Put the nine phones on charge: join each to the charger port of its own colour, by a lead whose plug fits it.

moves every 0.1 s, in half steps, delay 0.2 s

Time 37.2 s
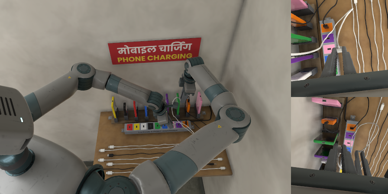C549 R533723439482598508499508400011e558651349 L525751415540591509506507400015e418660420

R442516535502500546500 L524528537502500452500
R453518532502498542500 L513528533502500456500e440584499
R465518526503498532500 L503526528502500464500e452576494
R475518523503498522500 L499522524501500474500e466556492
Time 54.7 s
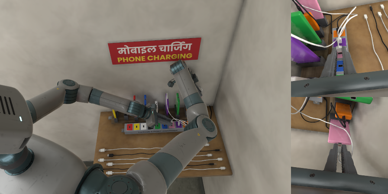C549 R564729452551585512492491599011e541677359 L522760425574567510509505401015e393683423

R496506500494504500500 L496508500498504500500
R496510500494504500500 L496512502
R496510502 L496512504
R496514500 L496514500
R498516498 L496516498
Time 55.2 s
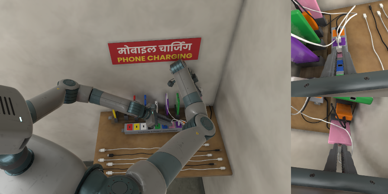C549 R564730452551586509494494600011e539677361 L522761426574567508507505400015e393683423

L496514496
R498514496
hold
L498510498498500502500
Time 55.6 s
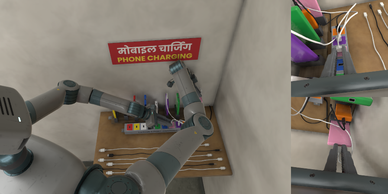C549 R563731452552585509494493600011e538677361 L521763426575566509507505400015e393685423

hold
hold
hold
R500518498 L498516498
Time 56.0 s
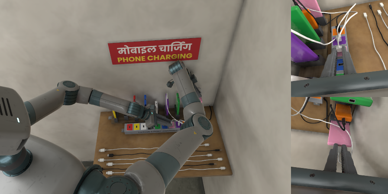C549 R563731452552585509494493600011e538678361 L521763426575566508507505400015e393685423

R500522498 L496522498
R500528498498500504500 L496528498
R498530496 L496532498
R498530496
L496522498
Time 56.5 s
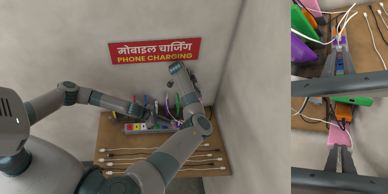C549 R563731452553585509494493600011e538678361 L521764426575565508507505400015e393686422

hold
hold
R500512496 L496512496
R500502496 L496502496
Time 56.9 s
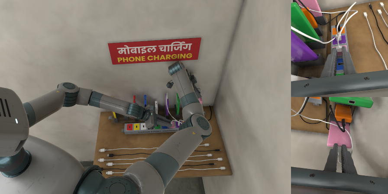C549 R563732452553584509494493600011e537678361 L522764426576564508507505400015e393686422

R500498496 L496496496
R500494496 L496492496
hold
hold
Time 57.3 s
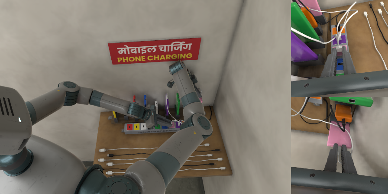C549 R564732452551586508494494600011e538678361 L522764426574566508507504400015e393685423

L496492496
hold
hold
L496496496
R496498498500500500517 L496498496500500498517
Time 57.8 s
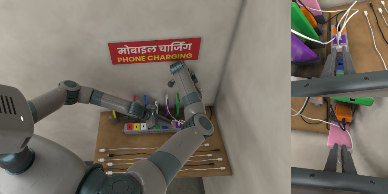C549 R564732452551586508494494600011e538678361 L522764426574567508507504400015e393685423

hold
hold
hold
R496498498 L498498500
R492490492 L494488498
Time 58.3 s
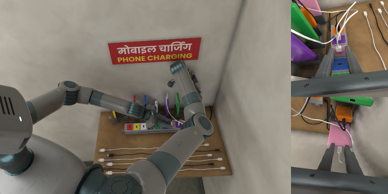C549 R563732452550586508494494600028e538678361 L521764425574567508507504400032e393685422

R487478483 L486472495
R478466465494490496500 L472450493500500506500
R472456449486478493500e533492475 L458432488499500514500
R469458437474462489500e539488470 L451428484497500524500e500398542
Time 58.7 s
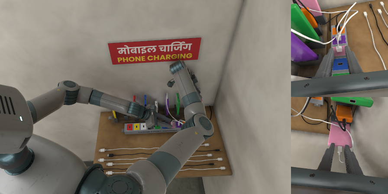C549 R563730451551586508494494600028e540678359 L521762426574567508507504400032e391684424

R473464433465450486500 L443436479497500532500
R475476431459442484500 L439448477496500536500
R479484433455438482500 L433458473496500538500
R481492433453438482500 L425466471494500540500
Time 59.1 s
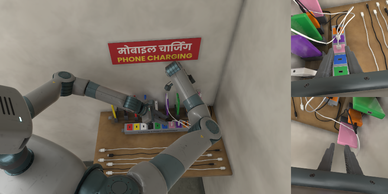C549 R558724441554584508473509596028e547676354 L513751423565575508507504400032e390668430

R483498435453440482500 L421472468494500540500
R483504437451440484500 L415478466494500542500
R487510437451442484500e523482481 L412484464496500540500e516434505
R487518441449442484500e521482483 L406490464496500540500
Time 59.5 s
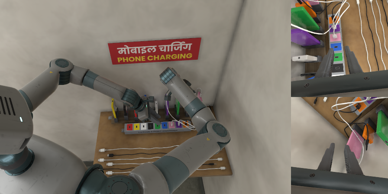C549 R556723431560579507445535575028e552674348 L502746419548588506507503400032e392654433

R489522441449444484500 L402494464496500540500
R488526445449444484500 L398500461496500540500
R490528448449446484500 L394502461496500542500
R492534450447446484500 L392508461496498540500
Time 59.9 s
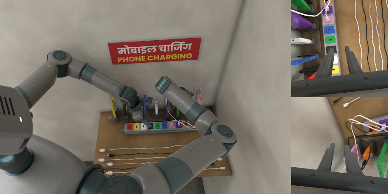C549 R554726421566575506429558540028e556672345 L487744413528596504506502400032e393646434

R494540452445448483500 L390510459496498540500e508482498
R496544454445448485500 L388516459496498540500e512490497
R498546458443448485500 L390518461496500540500e512492497
R502548460443450485500 L390522461496500540500e516500495
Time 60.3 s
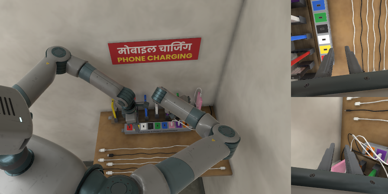C549 R553732413571570505430571498028e557671343 L470746407506600502507502400032e394642433

R506550462443450483500 L394524461496500540500
R510554464443452485500 L396530463496498540500
R514556467441452485500 L397532465496498540500
R518558467439454485500 L401536468496498540500
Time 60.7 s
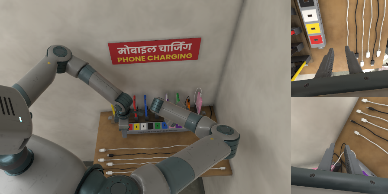C549 R554740408575566505441570461028e557670344 L454749402487599500507501400032e395642433

R521560469439454485500e489502516 L409538470496500540500
R527562471439456485500e487502517 L417542470496500540500
R533562473439456485500 L423544475496500538500
R539564476437458487500 L433546479496498538500
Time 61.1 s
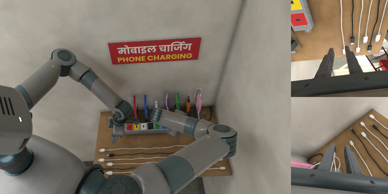C549 R557751402580560504465552422028e556671345 L437756396463593498507500400032e400648431

R543564478437458487500 L443548483496498538500
R543558480443464487500 L457546486498500534500e533572471
R541550482450468490500 L468542491499500530500e521576473
R533536485464478492500 L480532495499500520500e513564479
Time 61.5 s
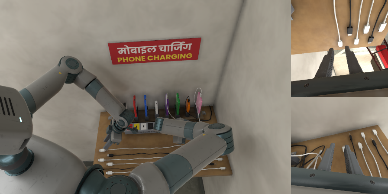C549 R564762398584554503489522403028e554673348 L426763392444583495508500400032e405658427

R522524491476484495500 L486522497499500514500
R510512494486492497500
hold
R498500498
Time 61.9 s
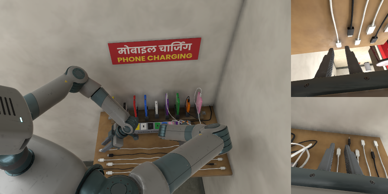C549 R570768396586551503503502400028e553674348 L423769392434575495508500400032e407667424

hold
hold
L498498498500500500500
R498498500500500500491 L498500498500500500491
R502508500 L494512498
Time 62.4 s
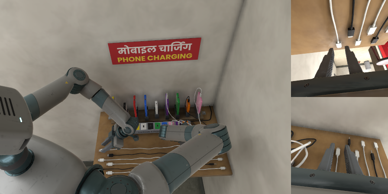C549 R570769396586551503504500400028e552674348 L423769392434575495508500400032e407667424

R504520502 L490522500500502502500
R506526500 L488528499
R504524500 L490526500
R502514500 L492518500
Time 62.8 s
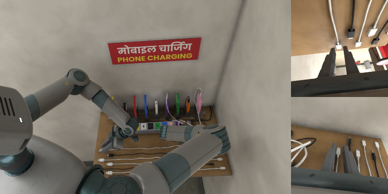C549 R571771396586551503504500400019e552675348 L423771392433574495508500400023e407668424

R500508500 L496512498
hold
hold
hold
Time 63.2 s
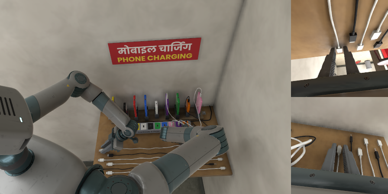C549 R571774397586551503503500400019e551678349 L422774392433574495507500400023e407671423

R498498498500498502481 L498500498500500498477
hold
hold
R498498498500500500500
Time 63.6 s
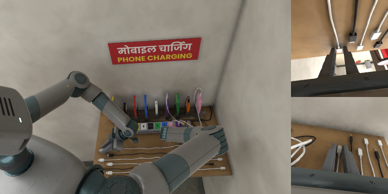C549 R571774397586552504504500400012e551677348 L422774392433574495507500400015e407671423

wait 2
R496488498500500496500 L498490500500500504500
R492472500500500494500 L502476500500500506500
R484442507502500502500 L512454499500500498500
R471416515501500514500e528434499 L526434497503500486500
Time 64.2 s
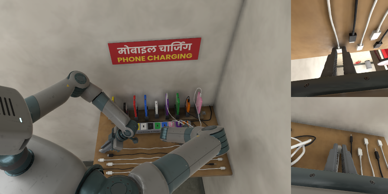C549 R571773396586551504504500400011e551677348 L422774392432573495507500400015e408671423

R457398520503500528500e542410490 L542426496503500470500
R443396525502500538500 L560428495504500460500
R433396531504500544500 L580434496504500456500
R422398539504498546500 L598442494504500454500e491438516
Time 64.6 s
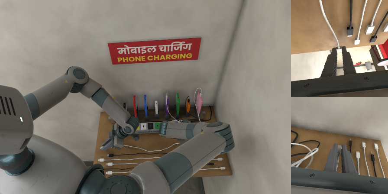C549 R567761399581558505505502400011e557665347 L427764391439579497507501400015e406660427

R412402544504498548500 L616448495504500452500
R406406546502498548500 L628456498504502452500
R400414548502498548500 L636462500504502452500
R394420549502498548500 L640468504504502452500
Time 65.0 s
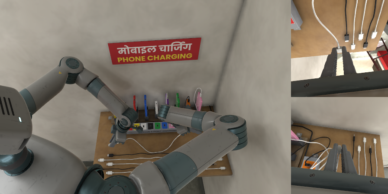C549 R554745405563577507505505400011e562652344 L443755391461592499507502400015e405651429

R389428553504498548500e493462516 L644476510506500450500e514492495
R387436555504500548500 L643482516506500450500e512500495
R387444559504500548500 L641488522506500450500e506508496
R387454559502500548500 L635492530504502450500e500516498
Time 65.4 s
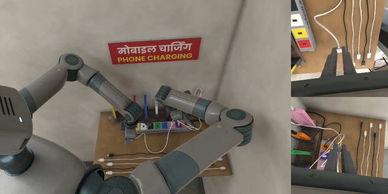C549 R538732413541591508504507400011e562645345 L466750392487599502507503400015e407649428

R389462561502498548500 L626498538504502450500e490524502
R389470561502498548500 L616504545504502450500
R391478563502500548500 L602510553506500450500
R395486563502500548500 L591512558506500450500
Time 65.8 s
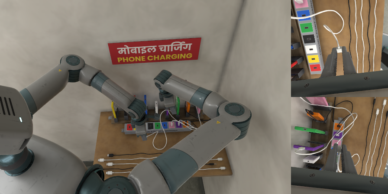C549 R520725423515599509502509400011e559645350 L489749397513599504507503400015e407652427

R401494566502500548500 L577516566506500450500
R407500564502500548500 L563520569506502450500
R415508562502500548500 L549526570506502450500e434576505
R423512559502500548500 L537528570506502450500e428584501
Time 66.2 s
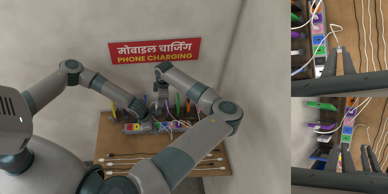C549 R503723434488599509500509400011e554650355 L504751407539592507508504400015e401661428

R436516553502500546500 L523528565504500452500e426588497
R448518548502500542500 L513528557504500456500e426590491
R462518538502500534500 L502526548504500464500
R475516531501500526500 L498524536503500472500
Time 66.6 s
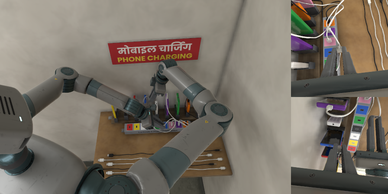C549 R491725443462592509498509400011e549660358 L511755418562578509508505400015e390674428

R483512521501500516500 L497518526
R491510514 L497514516
hold
hold
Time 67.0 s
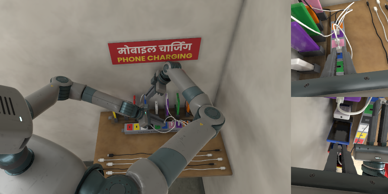C549 R487728449449585509497509400011e545665360 L512759424573567510509505401015e383682427

hold
R498498498
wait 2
R498502500496496498500 L498504498500502498500
R498506502494494498500 L498508500498504498500
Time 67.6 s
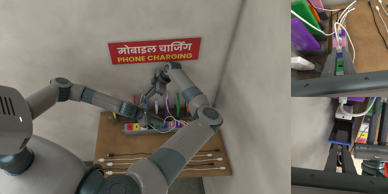C549 R487729449448585509497509400011e545665361 L511760425573567510509505401015e383683426

R498510502 L498512500498504498500
R498512500 L498512502
R498516498 L498516498
R498518496500500500500 L498516496
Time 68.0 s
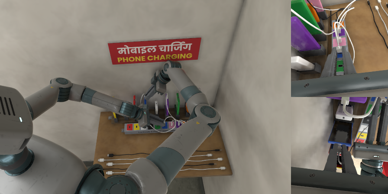C549 R487730450449586506499506400011e542665363 L511762425574567508507504400015e384683426

R498516496 L498514496
hold
hold
hold
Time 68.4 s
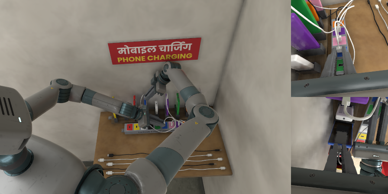C549 R486731450448585506499507400011e542666363 L511763425575566508507505400015e383684426

hold
hold
R500514496e492498510 L498518498
R500518496 L496524498
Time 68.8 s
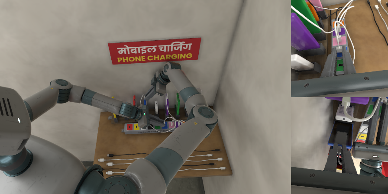C549 R486732450448585506499507400011e542667363 L511763425575566508507505400015e383684426

R500522496 L496530498
R500524496 L496532498
R500524496
hold
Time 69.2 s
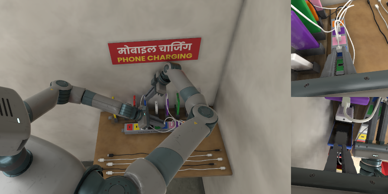C549 R487732450447585506499507400011e542666363 L512764425576565508507505400015e383686425

hold
R500514496 L496514498
R500504496 L496504498
R500498496 L496498498
